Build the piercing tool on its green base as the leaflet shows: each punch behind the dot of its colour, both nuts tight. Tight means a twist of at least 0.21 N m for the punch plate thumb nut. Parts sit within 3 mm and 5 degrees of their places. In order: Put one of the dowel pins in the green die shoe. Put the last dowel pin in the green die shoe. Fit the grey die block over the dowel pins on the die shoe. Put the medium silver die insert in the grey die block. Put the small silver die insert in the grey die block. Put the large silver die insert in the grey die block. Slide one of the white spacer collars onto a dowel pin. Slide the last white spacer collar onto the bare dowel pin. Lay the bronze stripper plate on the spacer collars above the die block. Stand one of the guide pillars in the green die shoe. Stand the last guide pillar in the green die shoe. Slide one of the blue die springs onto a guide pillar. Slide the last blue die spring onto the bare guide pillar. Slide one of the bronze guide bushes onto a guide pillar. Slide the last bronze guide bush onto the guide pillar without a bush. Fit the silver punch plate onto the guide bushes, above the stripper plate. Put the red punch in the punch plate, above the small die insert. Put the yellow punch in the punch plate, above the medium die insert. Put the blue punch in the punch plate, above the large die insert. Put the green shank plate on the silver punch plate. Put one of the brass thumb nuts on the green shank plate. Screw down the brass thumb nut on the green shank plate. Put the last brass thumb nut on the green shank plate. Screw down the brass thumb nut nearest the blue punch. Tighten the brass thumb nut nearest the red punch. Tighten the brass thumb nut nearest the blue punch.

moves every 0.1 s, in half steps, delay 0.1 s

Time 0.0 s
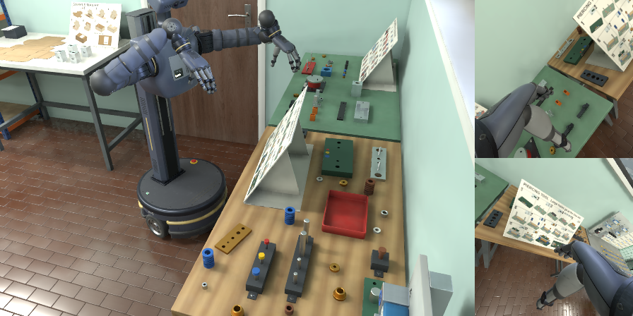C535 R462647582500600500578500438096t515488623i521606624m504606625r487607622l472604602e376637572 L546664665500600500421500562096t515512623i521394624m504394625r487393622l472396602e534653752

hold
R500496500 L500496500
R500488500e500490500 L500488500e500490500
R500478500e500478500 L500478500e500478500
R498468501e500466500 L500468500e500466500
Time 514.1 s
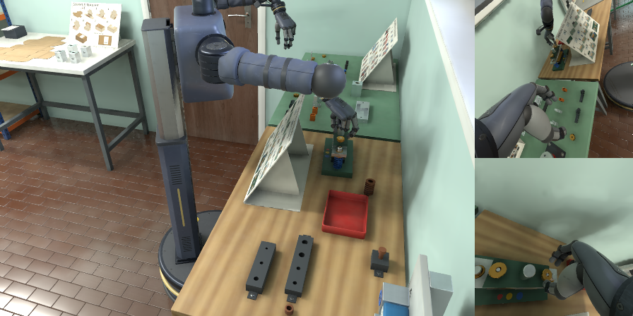C535 R588681548500600500580500440038t516520624i524573625m506573625r490540566l478539559e556606488 L547646691500600500455500589057t515489624i524418625m506417626r490460566l479460559e462604719

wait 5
R497500499
hold
hold
hold
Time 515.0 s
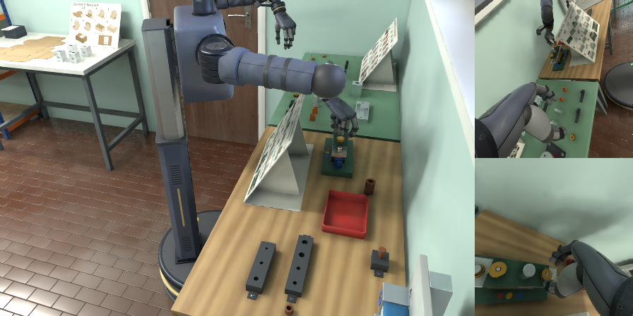C535 R587681548500600500580500440038t515520624i524573625m506573625r490540566l478539559e556606488 L547646691500600500455500589057t515489624i524418625m506417626r490460566l479460559e462604719

R497512499
R497522499
R497526499
R500522500500494500500t500504500i500497500m500496500
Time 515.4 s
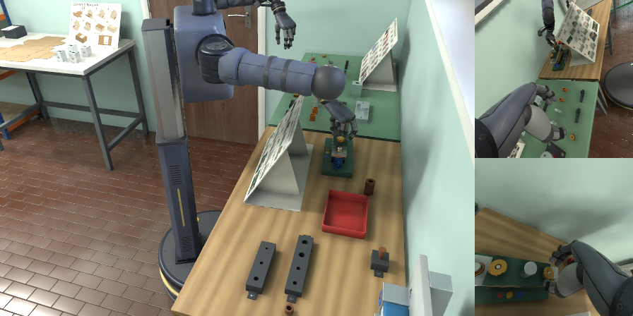C535 R587684547500600500580500440038t515521624i524573625m506573625r490540566l478539559e556607488 L547646691500600500455500589057t515489624i524418625m506417626r490460566l479460559e462604719

R500512500500466500500t500505500i500496500m500495500e490494482
R500504500500436500500i500496500e477478457
R498500501500422500500t500507499m500497499r500500499
R497498499500418500500t500501500m500499500r500501500
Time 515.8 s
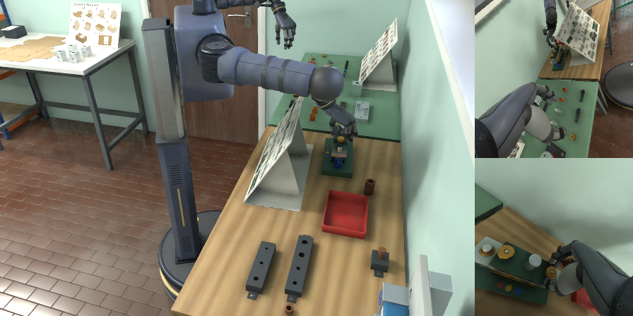C535 R587687548500600499595500469029t515525624i524569625m506569625r490540566l478539559e554606484 L547646691500600500455500589057t515489624i524418625m506417626r490460566l479460559e462604719

R500498500502418499500e457480440
R502500499502424499500t500498500
R502498499502454499500
R500498500500484500500r500499500
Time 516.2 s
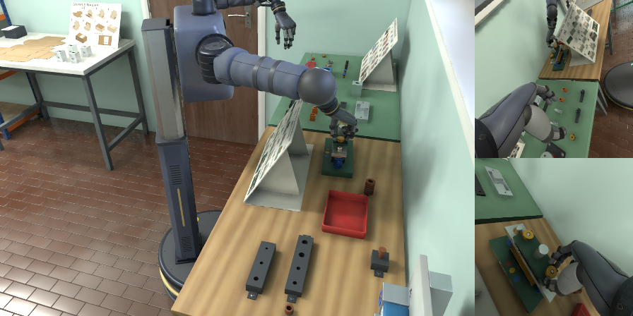C535 R587687548500600499598500521028t515525624i524569625m506568625r490541566l478539559e545602472 L547646691500600500455500589057t515489624i524418625m506417626r490460566l479460559e462604719

hold
Rt500504500i500497500m500496500
Rt500505500i500491500m500495500
Ri500496500m500495500
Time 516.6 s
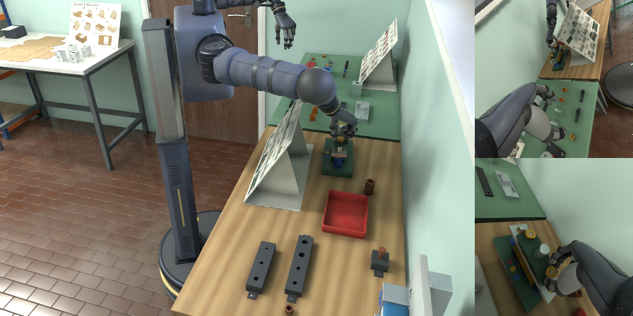C535 R587686548500600499596500528025t515526624i524567625m506566625r490540566l478539559e544602471 L547646691500600500455500589057t515489624i524418625m506417626r490460566l479460559e462604719

Rt500499500i500495500m501500500
Rt500506498i499498499m500497498
Rt501517495i499493498m500492497r500501498l501501498
Rt502528491i498489496m499487495r500500497
Rt503529490i498487496m499487495r500500497l501501497
R502498499500504500500r500500497
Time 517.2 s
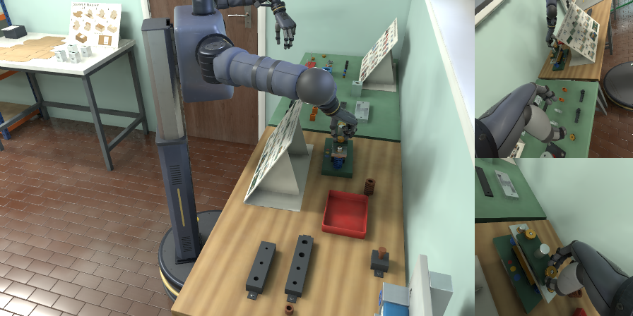C535 R587686548500600499596500528020t515528624i524562625m506564625r490540564l479539558e544602471 L547646691500600500455500589057t515489624i524418625m506417626r490460566l479460559e462604719

R502500499500520500500i498487495m500486494r500500497l500500498
R502500499500538500500r500500497l500500498
R502500499500546500500r500500497l500500498e524510528
R501500497500548500500
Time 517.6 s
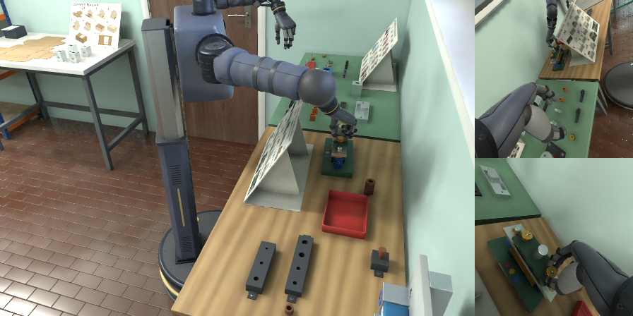C535 R587686548500600500599500513019t513529624i524561625m506564625r490540561l479540555e546603473 L547646691500600500455500589057t515489624i524418625m506417626r490460566l479460559e462604719

R501500497500548500500t508528489i497489496r500501497l500501498
R501500496500544500500t511528489l500501498e524506534
R501500496498528501500
R500500494498512501500t510527490i498491497m498483493r500501499l500501498
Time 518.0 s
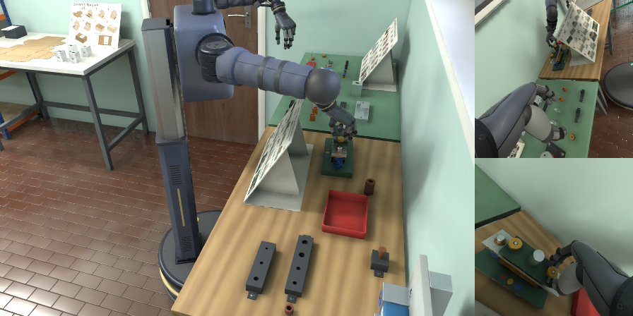C535 R587686549500600501598500479018t512530624i524560624m507565626r490541558l479541552e551605480 L547646691500600500455500589057t515489624i524418625m506417626r490460566l479460559e461604719

hold
hold
R499500492t507521493i498494498m499486495
Rt502507498i499498499m500495498
